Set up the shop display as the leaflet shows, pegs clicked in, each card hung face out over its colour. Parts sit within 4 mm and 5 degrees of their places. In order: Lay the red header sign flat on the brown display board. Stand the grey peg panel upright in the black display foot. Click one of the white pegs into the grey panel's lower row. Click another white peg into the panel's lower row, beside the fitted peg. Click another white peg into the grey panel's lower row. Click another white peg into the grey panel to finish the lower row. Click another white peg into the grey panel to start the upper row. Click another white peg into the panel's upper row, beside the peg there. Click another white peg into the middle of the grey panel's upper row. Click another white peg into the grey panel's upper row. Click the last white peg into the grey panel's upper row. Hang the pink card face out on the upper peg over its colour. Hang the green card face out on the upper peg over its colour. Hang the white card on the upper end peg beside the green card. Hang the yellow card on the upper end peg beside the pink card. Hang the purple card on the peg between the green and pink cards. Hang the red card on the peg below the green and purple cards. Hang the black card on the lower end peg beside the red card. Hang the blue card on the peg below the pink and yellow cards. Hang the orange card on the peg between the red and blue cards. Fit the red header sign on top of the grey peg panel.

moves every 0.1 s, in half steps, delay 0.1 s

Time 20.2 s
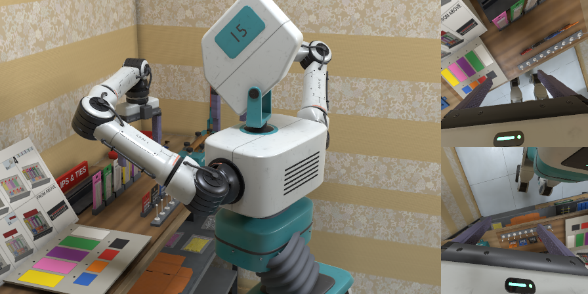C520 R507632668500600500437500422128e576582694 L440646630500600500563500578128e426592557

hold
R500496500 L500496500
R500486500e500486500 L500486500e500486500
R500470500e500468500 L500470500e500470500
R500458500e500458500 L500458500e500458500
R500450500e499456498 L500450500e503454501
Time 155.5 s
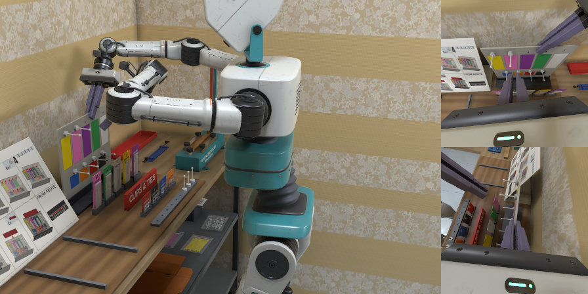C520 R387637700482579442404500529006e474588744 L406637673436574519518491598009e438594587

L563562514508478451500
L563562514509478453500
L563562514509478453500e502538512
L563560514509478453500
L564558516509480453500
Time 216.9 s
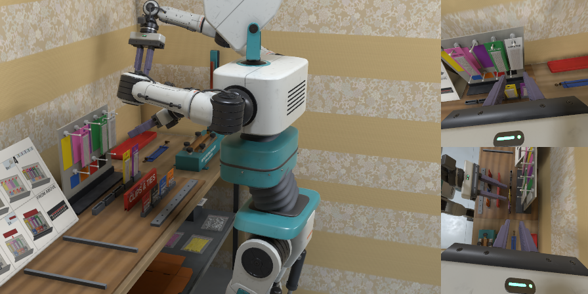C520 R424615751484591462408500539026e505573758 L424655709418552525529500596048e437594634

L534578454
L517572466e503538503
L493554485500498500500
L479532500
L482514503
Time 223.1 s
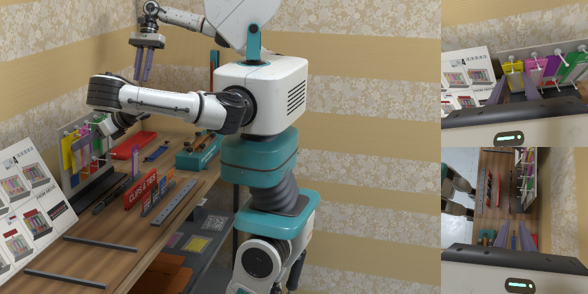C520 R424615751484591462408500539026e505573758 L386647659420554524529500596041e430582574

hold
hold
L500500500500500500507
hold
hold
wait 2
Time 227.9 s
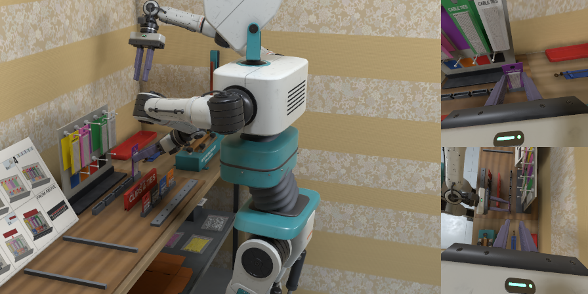C520 R424615751484591462408500539026e505573758 L423680720417550525529500596041e446612645

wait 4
L500496500
L500478500
L500458500
L500442500
L496430493
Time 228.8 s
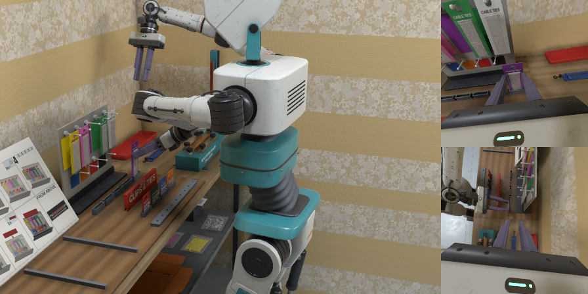C520 R424615751484591462408500539026e505573758 L423675720417550525529500596041e445609644

L487430466
Re500500500 L476438436499500498500e456450440
L469444420499500496500e451446423
L465448414499500496500e455450414
L465450413499498496500e462456411
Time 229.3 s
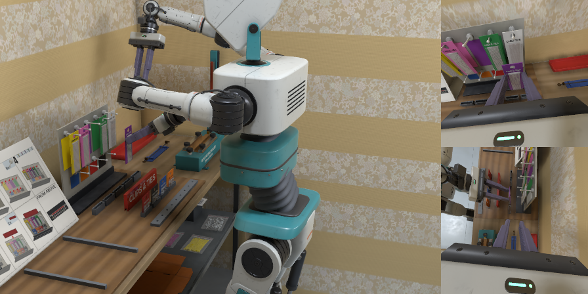C520 R424615751484591462408500539026e505574758 L418658709418552525530500596041e436597632

L465452414499498496500
L462460424499498496500
L457470436
L458486465497500499500
L464500492e497494478
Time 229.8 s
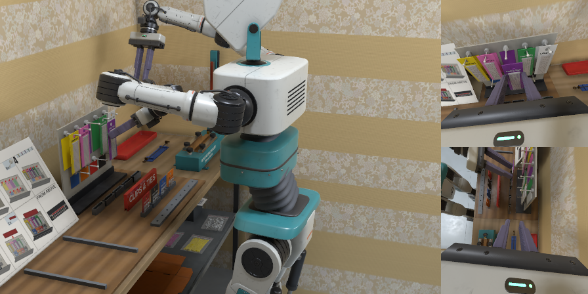C520 R424615751484591462408500539026e505573758 L408646687420555525529499596041e428588608

L480506502e501494497
L494502502500498500500e501498504
hold
hold
hold
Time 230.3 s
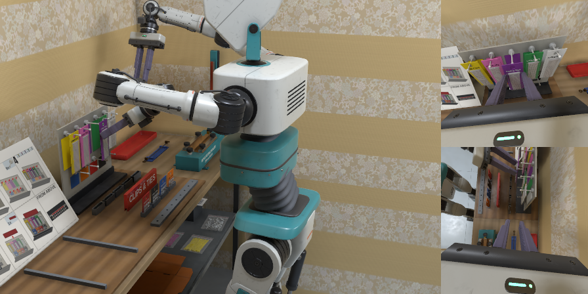C520 R424615751484591462408500539026e505573758 L403646686420555524529500596041e427587605

hold
L495502504501500502500
L489502505501500504500
L483500505
L480500504
L476500505
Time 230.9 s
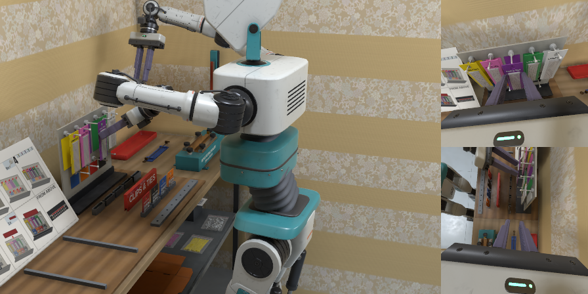C520 R424615751484591462408500539026e505573758 L401646687419554524529500596041e427587605

L477500507
L479500506
L483502505
L489504504
hold
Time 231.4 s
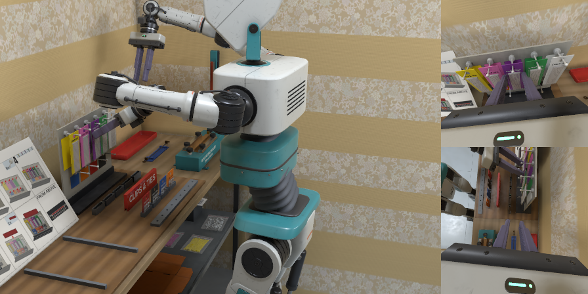C520 R424615751484591462408500539026e505573758 L396647689419554524529500596041e427588604

L498502501
hold
L500500500
hold
L500500500500500500507
hold
L500500500
hold
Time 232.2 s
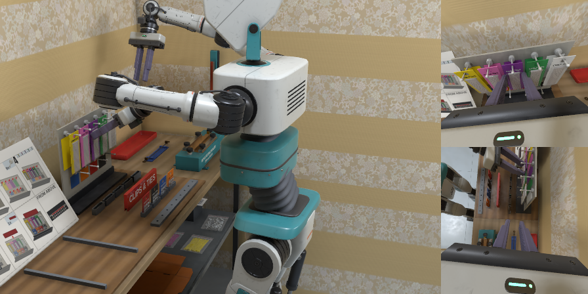C520 R424615751484591462408500539026e505573758 L395647689419554524529500596041e427589604

hold
hold
L504500499
L521500494e501494502
L542500487e501492504
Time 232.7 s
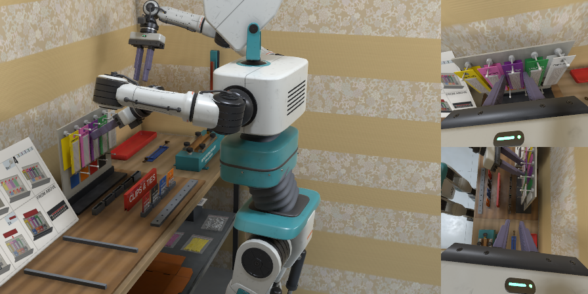C520 R424615751484591462408500539026e505573758 L395647689419554524529500596048e427589604

L558500484e502492508
L564504478499500498500
L565520461497500490500
L566540444495500483500
L565554434494500479500e492516467
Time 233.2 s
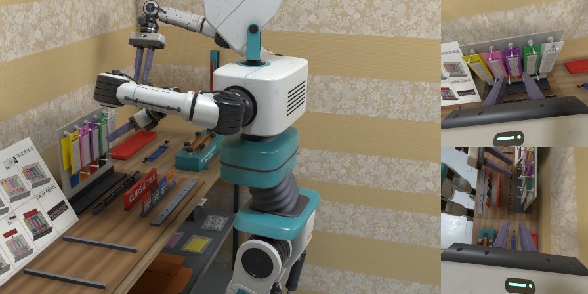C520 R424615751484591462408500539026e505574758 L410649683421556524529500596048e427588605

L564562428492500475500e495518464
L563564426492498473500e496524461
L565564426490498474500e496530461
L566562427490500474500e498530459
L564560430492500475500e499530456
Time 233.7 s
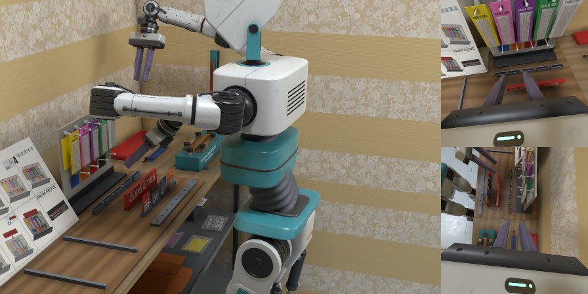C520 R424616751484591462408500539026e505574758 L428665663435574520529500596048e426595594

L558560444494500481500e499530475
L550560459496500487500
L539548476
L526534488
L513518496
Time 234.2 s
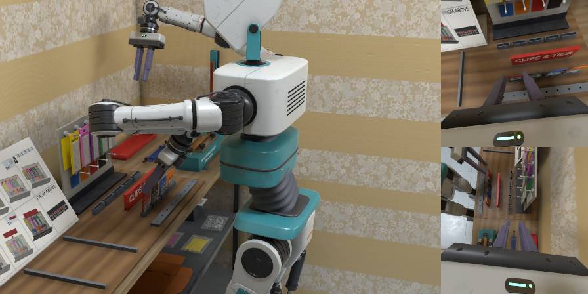C520 R424615751484591462408500539026e505574758 L443680650447584516529500596048e426604589

L504504501499500498500
L500500500
hold
hold
hold
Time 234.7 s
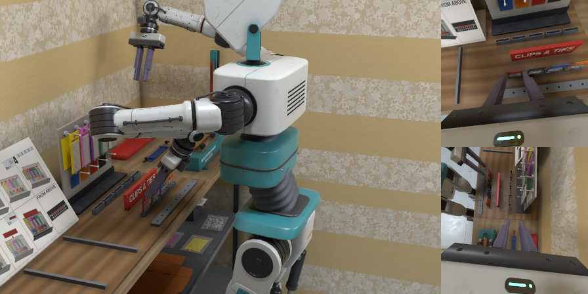C520 R424615751484591462408500539026e505574758 L445683649448584516529500596048e426606590

L498516501
L498534501
L498546501e502522508
L497546503
L491538505
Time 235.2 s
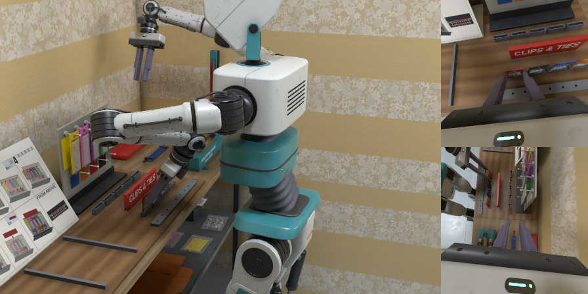C520 R424615751484591462408500539026e505573758 L444690650448584516529500596048e426610591

L489526504
L492514500
hold
L500500500
hold
L500498500500500500497
hold
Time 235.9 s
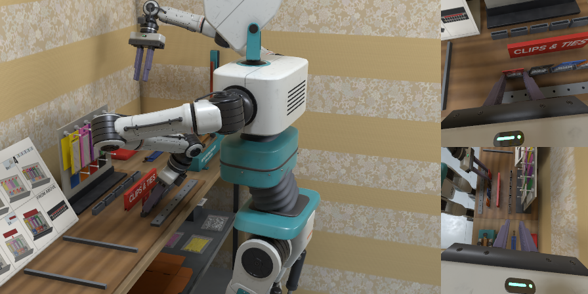C520 R424615751484591462408500539026e505573758 L442695650448584516529500596048e426613590

L500500500
hold
hold
L500500500500500500497
hold
L500500500500500500497
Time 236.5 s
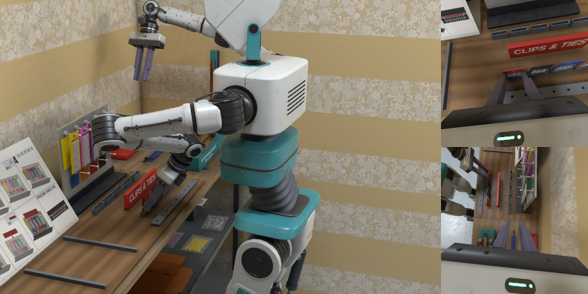C520 R424615751484591462408500539026e505573758 L442695650448584516529500596042e426613590

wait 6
L500496500
L500480500
L500460500
L500442500e495458497
L496432508
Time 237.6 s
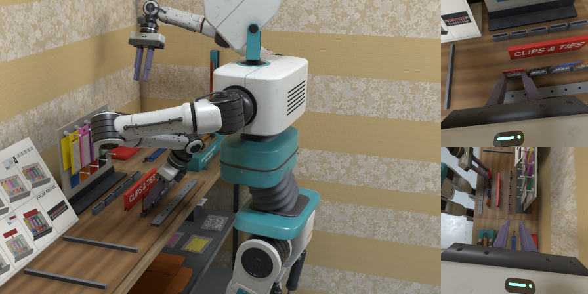C520 R424615751484591462408500539026e505573758 L442691650448584516529500596041e426610590

L476438532
L458454559497500499500
L446466575497500497500
L442476583499500496500e500476535
L441488585e499484538
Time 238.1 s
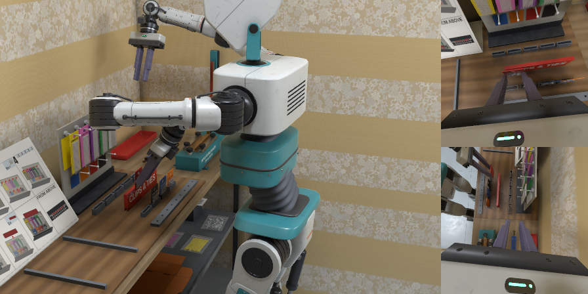C520 R424615751484591462408500539026e505573758 L434676661449585515529501596041e425600593

L439498586501500497500e503494545
Re499498498 L439508586501500496500
L439516582
L440520571499502498500
L444524557
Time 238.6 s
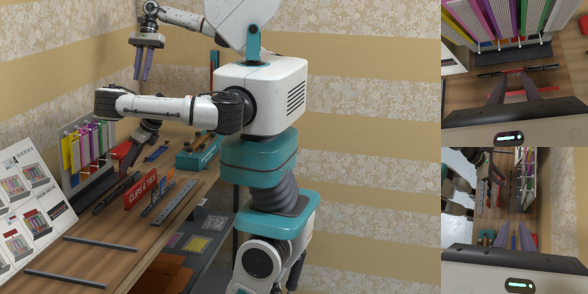C520 R424615751484591462408500539026e505573758 L418676685452587514528500596041e426598606

L451518538
L464512519
L481508508
hold
hold
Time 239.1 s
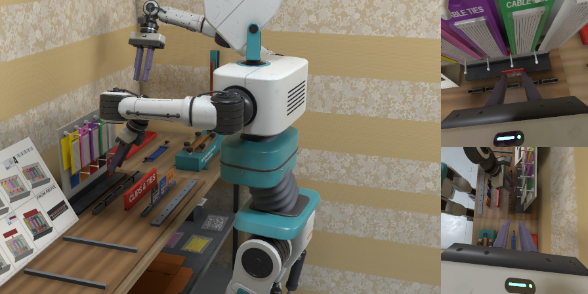C520 R424615751484591462408500539026e505573758 L407680694453587514529500596041e428602613

hold
L496500499
L488500502
L483500505
L479500506
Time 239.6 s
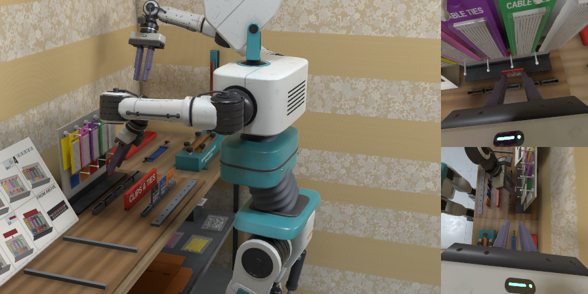C520 R424615751484591462408500539026e505573758 L405680694453587514529500596041e428602612

L479500506
L477500507
L479502506
L485504505
L490504503
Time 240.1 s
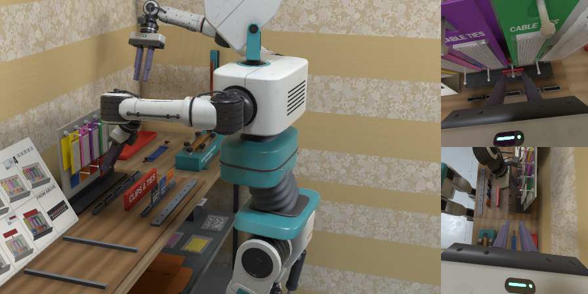C520 R424615751484591462408500539026e505573758 L400680696453587514529500596041e428603614

hold
L498502501
hold
hold
hold
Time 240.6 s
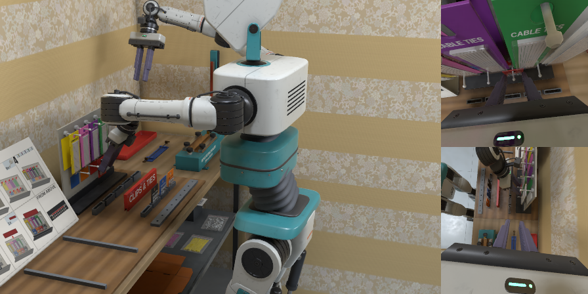C520 R424615751484591462408500539026e505573758 L398681696453587514529500596041e428603614

L500500500500500500507
hold
hold
hold
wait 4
L511500496
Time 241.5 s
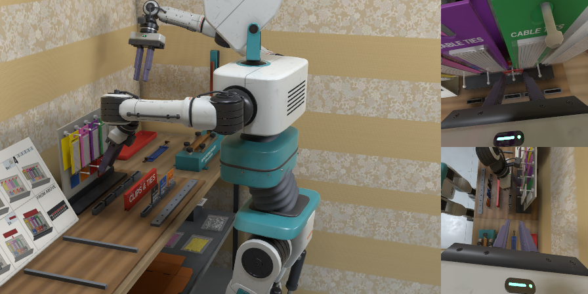C520 R424615751484591462408500539026e505573758 L398681696453587514529500596048e428603614

L532500490e498494494
L552500484e498490492
L563500481e498492492
L570496470e496492489
L578490455501500502500
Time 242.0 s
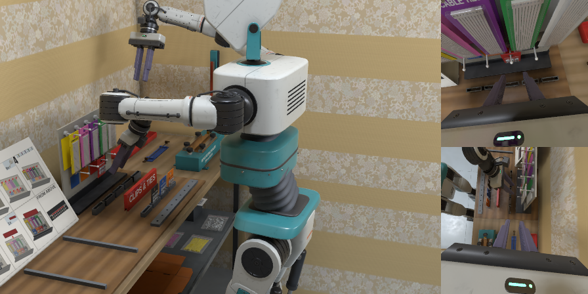C520 R424615751484591462408500539026e505573758 L410681692453587515530500596048e428602612

L583488443501500504500
L585486436501498504500
L586484434501498504500e498492486
L587484436499500504500e499492496
L582494441499500503500e503506510
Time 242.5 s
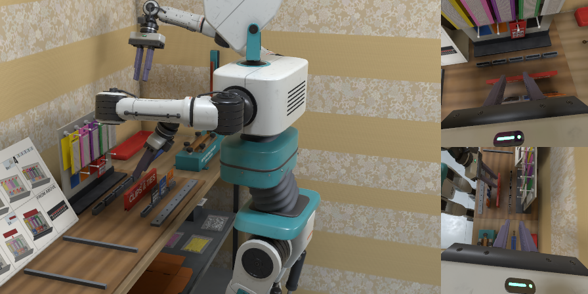C520 R424615751485591462408500539026e505573758 L433677676449585516529499596048e426600606

L575514450e503518516
L558528463500498500500e508526527
L540532481
L522524491498500501500
L508512498
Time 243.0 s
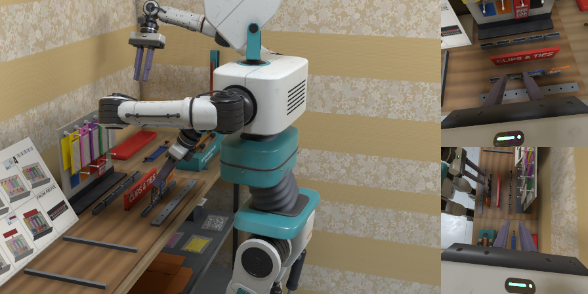C520 R424615751484591462408500539026e505573758 L449682666448584516529499596048e427605610

hold
hold
hold
L500516500
L498534501
L496544501
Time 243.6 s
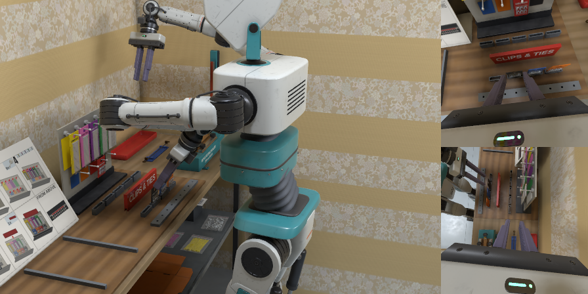C520 R424615751484591462408500539026e505573758 L450684666448584516529500596048e428607611

L496546501
L493538504
L489528505
L490514503
hold
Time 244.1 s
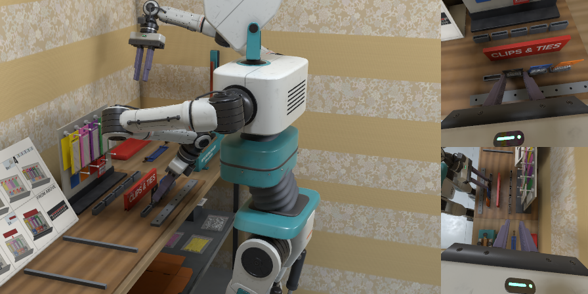C520 R424615751484591462408500539026e505573758 L448695667448584515529500596048e429613611

hold
L500500500500500500497
hold
hold
hold
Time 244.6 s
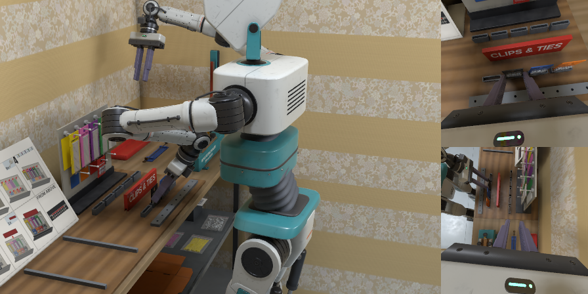C520 R424615751484591462408500539026e505573758 L447695667448584516529500596048e428613611

hold
hold
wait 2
L500500500500500500497
hold
L500500500500500500497
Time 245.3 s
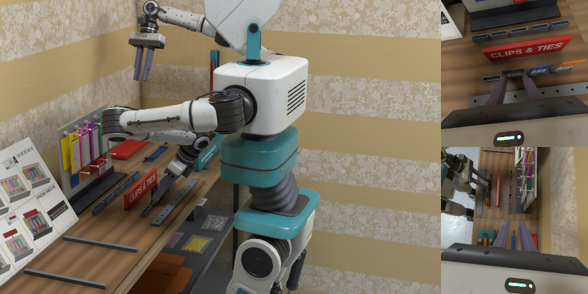C520 R424615751484591462408500539026e505573758 L447695667448584516529500596042e428613611

hold
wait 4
L500496500e499492503
L500480500e496482501
L500460500e495474497
L500442500e494464495
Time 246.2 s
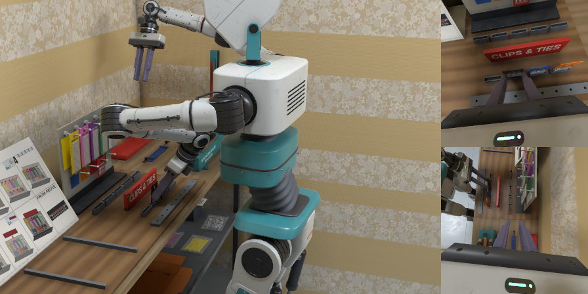C520 R424616751484591462408500539026e505573758 L447692667448584516529500596041e428612611

L495432506e493460492
L477440528499500498500e497456497
L456452555
L445464573499500498500
L441476579499500496500
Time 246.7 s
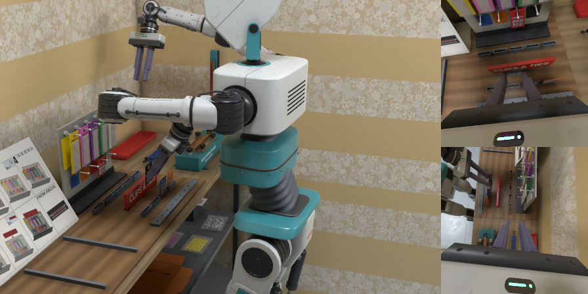C520 R424615751484591462408500539026e505573758 L441677675449584515529500596041e427601610

L437486582
L437496582501500497500e508498533
L437508582501500497500e510504539
L437516580501502497500e516510545
L440522569499502498500
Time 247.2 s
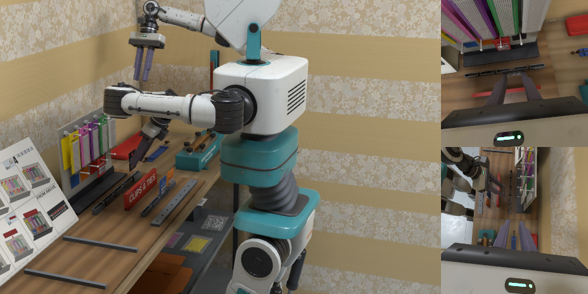C520 R424616751484591462408500539026e505573758 L424676698452586514529500596041e429600619

L442522556
L452518536502500499500
L466514519
L483508507
hold
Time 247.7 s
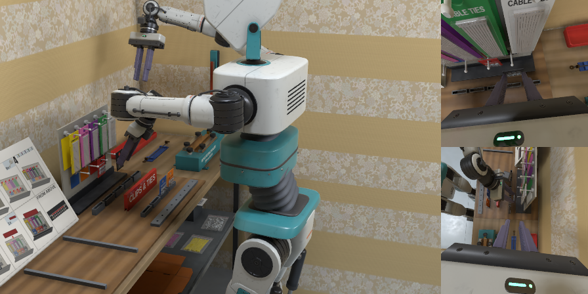C520 R424615751484591462408500539026e505573758 L411680708453587514529500596041e433604626

hold
hold
L494502502
L489504504
L483502505
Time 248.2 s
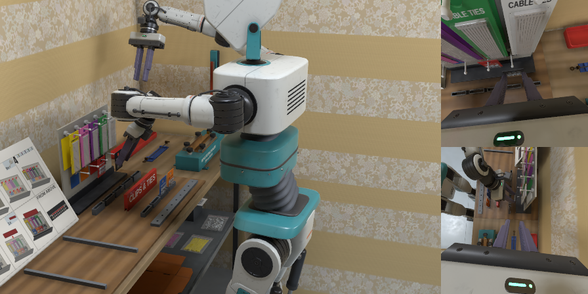C520 R424615751484591462408500539026e505573758 L410680709453587514529500596041e433604626

L481500506
L479500506
L477502507
L479502506
L485502505
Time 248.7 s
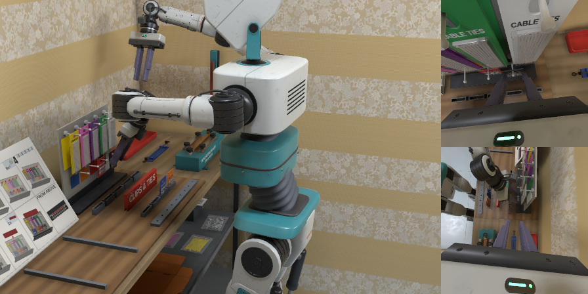C520 R424615751484591462408500539026e505573758 L405681710453587514529500596041e433605627

L490502503
L494502502
L498502501
hold
hold
hold
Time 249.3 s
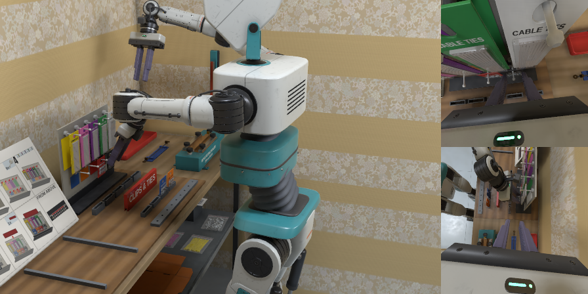C520 R424615751484591462408500539026e505573758 L403681711453587515529500596041e434606628

L500500500500500500507
hold
hold
hold
hold
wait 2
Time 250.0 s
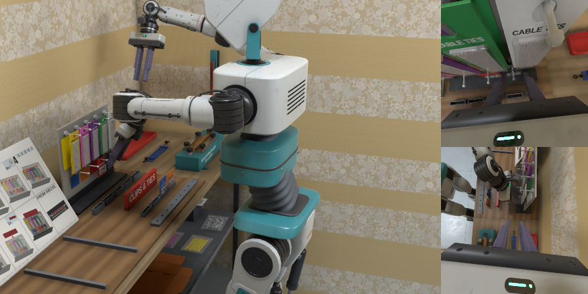C520 R424615751484591462408500539026e505573758 L403681711453587515529500596048e434606628

hold
L511500496
L531500491e496490495
L550500485e495488489
L562500479e495492489
